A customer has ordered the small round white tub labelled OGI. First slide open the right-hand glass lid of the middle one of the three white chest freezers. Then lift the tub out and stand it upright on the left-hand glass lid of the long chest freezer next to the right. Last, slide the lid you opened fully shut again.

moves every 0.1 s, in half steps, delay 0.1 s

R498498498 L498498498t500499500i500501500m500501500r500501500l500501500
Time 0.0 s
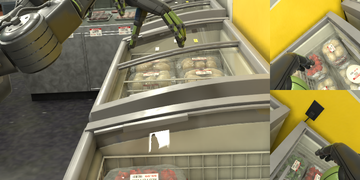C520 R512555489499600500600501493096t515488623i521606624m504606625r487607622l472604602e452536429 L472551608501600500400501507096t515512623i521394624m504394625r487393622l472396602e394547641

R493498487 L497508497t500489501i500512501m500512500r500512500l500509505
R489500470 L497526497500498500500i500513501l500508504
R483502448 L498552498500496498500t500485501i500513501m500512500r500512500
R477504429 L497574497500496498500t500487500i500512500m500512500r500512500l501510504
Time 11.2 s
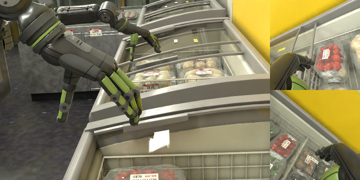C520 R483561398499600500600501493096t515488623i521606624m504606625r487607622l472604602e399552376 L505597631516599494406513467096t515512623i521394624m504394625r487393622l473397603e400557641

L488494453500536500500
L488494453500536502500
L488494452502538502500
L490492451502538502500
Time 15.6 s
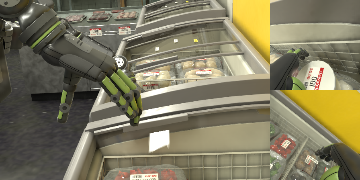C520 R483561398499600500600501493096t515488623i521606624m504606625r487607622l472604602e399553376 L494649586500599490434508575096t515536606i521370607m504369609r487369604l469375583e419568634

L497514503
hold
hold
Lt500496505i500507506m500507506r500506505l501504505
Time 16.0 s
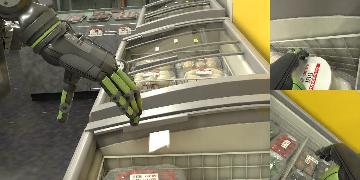C520 R483561398499600500600501493096t515488623i521606624m504606625r487607622l472604602e399553376 L494652587500599490434508575096t515536606i521370607m504369609r487369604l469375583e419569633

Lt500488510i500513510m500513510r500512510l502509510
Li500513510m500513510r500512510l502509510
Lt500490507m500505503r500512509l502510510
Lt500494504i500497498m500496497r500513508l501511509
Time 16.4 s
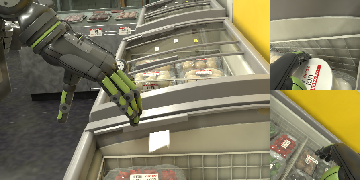C520 R483561398499600500600501493096t515488623i521606624m504606625r487607622l472604602e399553376 L494652587500599490434508575096t515527614i521380615m504379617r487379613l471382592e419569633

Lt500496502i500495496m500494495r500513507l500511508
Lt500496502r500501500l500510506
Lt500496502l500511506
Lt500493504r500494497l500507504
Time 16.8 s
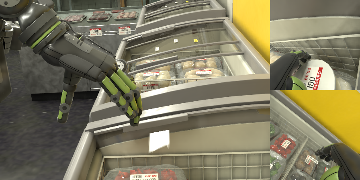C520 R483561398499600500600501493096t515488623i521606624m504606625r487607622l472604602e399553376 L494652587500599490434508575096t515520619i521377613m504376614r487389619l472397603e419569633

Lt500492504l500499500
Ll501493496
Li500501500r500498498l501490494
Lt500488502i500507503m500504501r500497497l500488491
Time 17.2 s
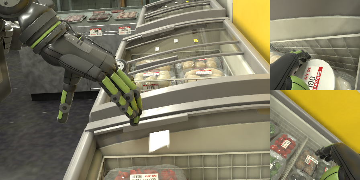C520 R483561398499600500600501493096t515488623i521606624m504606625r487607622l472604602e399553376 L494652587500599490434508575096t515514622i521377613m504375613r487385617l472396602e419569634

Lt501472503i500514506m500508502
Lt501460501i499519507m500511503r501501500
Lt501467500r501504502
Lt501472500i499517506m500506502
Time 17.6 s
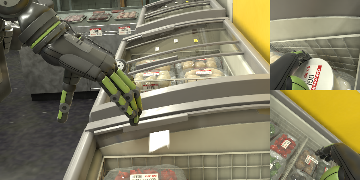C520 R483561398499600500600501493096t515488623i521606624m504606625r487607622l472604602e399553376 L494652587500599490434508575096t515500624i521383616m504381615r487382615l472389597e419569634

Lm500507502
Lr500501501
Lm500506502r500501500
Lr500500499
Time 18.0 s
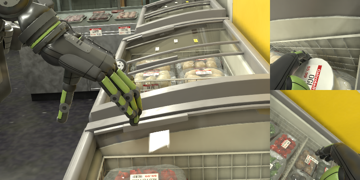C520 R483561398499600500600501493096t515488623i521606624m504606625r487607622l472604602e399553376 L494652587500599490434508575096t516499624i521383616m504382615r487384616l472388597e419569634

hold
Lr500503501
hold
hold
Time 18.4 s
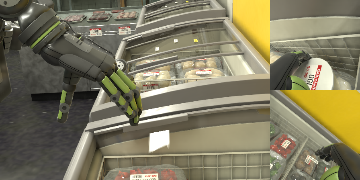C520 R483561398499600500600501493096t515488623i521606624m504606625r487607622l472604602e399553376 L494652587500599490434508575096t516499624i521383616m504381615r487384615l472388597e419569634

L500482498
L500462498
L502434498e490472508
L499410496e484464512
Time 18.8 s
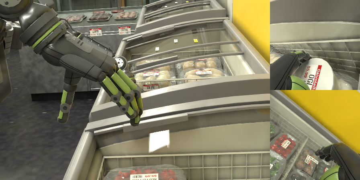C520 R483561398499600500600501493096t515488623i521606624m504606625r487607622l472604602e399553376 L494647587499599490434507575096t516499625i521383616m504381615r487384615l472388597e418568634

L501394494e480466512
L499388494e478474511
L499386494e482472510
L501386494
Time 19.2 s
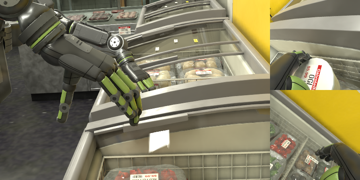C520 R483561398499600500600501493096t515488623i521606624m504606625r487607622l472604602e399553376 L494628586500599490434508575096t516499625i521383616m504381615r487384615l472388597e414561637

L501386494t499473500i499518506m501507502r501502501
L500388492
L502388481
L505390468
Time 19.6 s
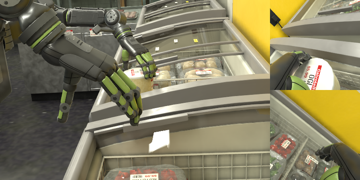C520 R483561398499600500600501493096t515488623i521606624m504606625r487607622l472604602e399553376 L495604584500599490434508575096t515499625i521383616m504381615r487384616l472388597e411556638

L510402451
L514416432500500498500
L516438413499500496500e553470472
L518458400499500496500e556472468
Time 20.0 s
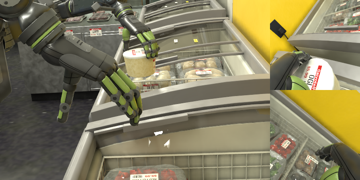C520 R483561398499600500600501493096t515488623i521606624m504606625r487607622l472604602e399553376 L497583574500599490434508575096t515500625i521384616m504382616r487384616l472388597e419552634

L519476396499500496500e561474460
L518488394499500496500e560476457
L518494394499500494500
L518496394
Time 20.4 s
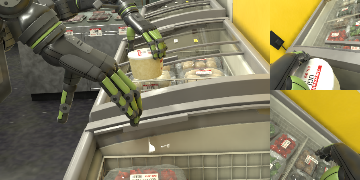C520 R483562398499600500600501493096t515488623i521606624m504606625r487607622l472604602e399553376 L503578548503599489434510575096t515500625i521384616m504382616r487384616l472388596e432546626

L520496393499500496500
L520496393501500494500
L518496394t501471500i498518506r501503501e554478427
L519494396499500494500e550476420
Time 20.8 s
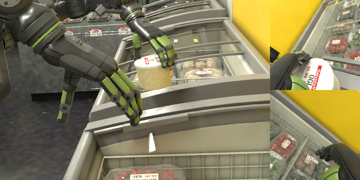C520 R483562397499600500600501493096t515488623i521606624m504606625r487607622l472604602e399553376 L508578524505599490435511575096t515500625i521384616m504382616r487384616l472387596e446542612

L521492395e546482417
L519494398499500494500e543492413
L519494396499500494500e538494408
L521494397499500494500e531496405
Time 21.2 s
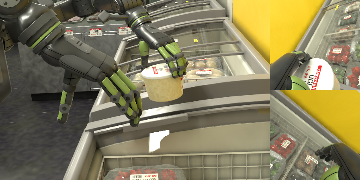C520 R483561397499600500600501493096t515488623i521606624m504606625r487607622l472604602e399553376 L513578501508599490435513575096t515499625i521383616m504382616r487385616l472387596e457539594

L521496397e524496401
L520498400499500494500e519500398
L517508408e513508405
L516518421499500494500e507516417
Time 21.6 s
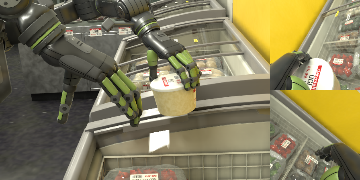C520 R483562397499600500600501493096t515488623i521606624m504606625r487607622l472604602e399553376 L518579477510599490436514575096t515499625i521383616m504382616r487385616l472387596e463538572

L511536447e504524442
L506550470e504528462
L504546489
L501534496
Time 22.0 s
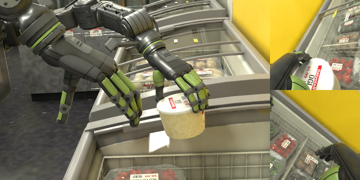C520 R483562397499600500600501493096t515488623i521606624m504606625r487607622l472604602e399553376 L520589466511599489436515575096t515499625i521383616m504382616r487385616l472387596e464543558

L500526500
L496520501
L497508503
L497506503500500498500
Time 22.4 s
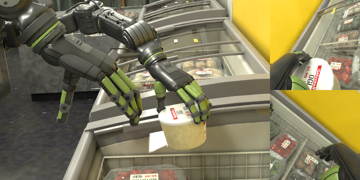C520 R483561397499600500600501493096t515488623i521606624m504606625r487607622l472604602e399553376 L521594465512599489436516575096t515499625i521383616m504382616r487385616l472387596e465546557

L498506502
hold
hold
L499502504
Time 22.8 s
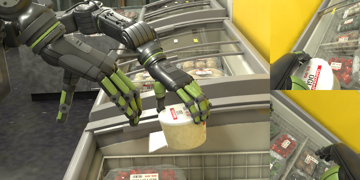C520 R483561397499600500600501493096t515488623i521606624m504606625r487607622l472604602e399553376 L521594465513599489436517575096t515500625i521383616m504382616r487385616l472387596e465546557

Lt501479500i498513504m500505501r501502501l500499500
Lt500493501i499504502m500502501r500501500
Lt500501499i500499499m500499499r500499499l500499499
Lt499503499i500497498m500496498r500496497l500498498
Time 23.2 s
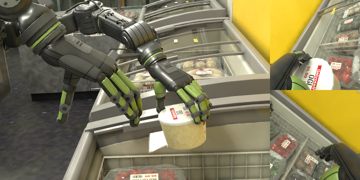C520 R483562397499600500600501493096t515488623i521606624m504606625r487607622l472604602e399553376 L521594465512599489436516575096t515501624i521383616m504381616r487385616l472386595e465546557

L498500502t500505499i500495496m500495496r500495497l500497497
Lt501521493i500490492m500491494r500488491l498490489
Lt501529486i500490493r500488491l498491491
L497498503t499526485
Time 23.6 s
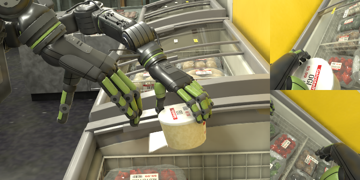C520 R483562397499600500600501493096t515488623i521606624m504606625r487607622l472604602e399553376 L521594465513599489436517575096t515508623i521377612m504376612r487378612l471382591e465546557

Lt498514490m500497499l499497497
Lt499506495
Lt500503497
hold
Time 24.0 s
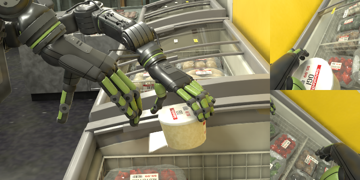C520 R483561397499600500600501493096t515488623i521606624m504606625r487607622l472604602e399553376 L521594465513599489436517575096t515534608i521370607m504370609r487369604l469375584e465546557

L498494502t500502498
L497480503
L493460504
L491436504
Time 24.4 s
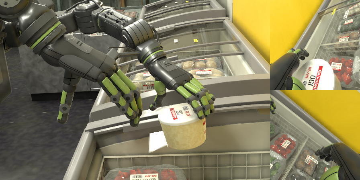C520 R483562397499600500600501493096t515488623i521606624m504606625r487607622l472604602e399553376 L521592465513599489436517575096t515536606i521370607m504370609r487369604l469375584e465546557

L488420509500498500500e492458502
L488418531498490500500e490450522
L490430559498484500500e488452550
L492454588498476500500
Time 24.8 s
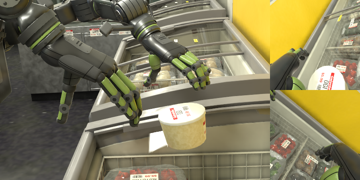C520 R483562397499600500600501493096t515488623i521606624m504606625r487607622l472604602e399553376 L519577468513598489434517573096t515536606i521370607m504370609r487369604l469375584e463537561

L493478604496470501500t500496504i500507505m500507505r500506505l502505506
L494490608496470501500t500488510i500513510m500513510r500512510l502511511
L496494607498470500500i500513510m500513510l502511511e478486578
L496502605498468502500t500490507i500511508m500512508r500512509l501511509e475488573
